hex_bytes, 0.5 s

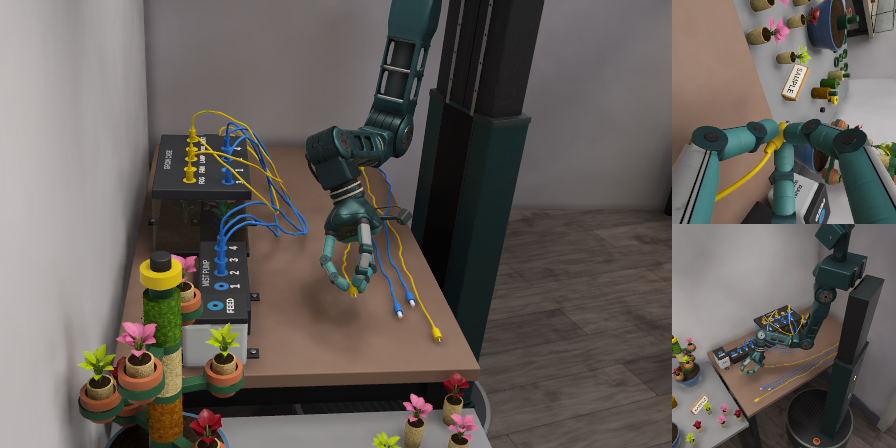R 83 639 1046, 6 57 -82, -63 -61 -48, 9, tips 0 -15 151, 7 4 149, -13 8 151. Base. Camera 1529, 4 45 89, 100 -8 0

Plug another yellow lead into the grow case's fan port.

4A4BF86A07176B34A7FFF8008197EE7ED7FB7FF8177F47FA800800800
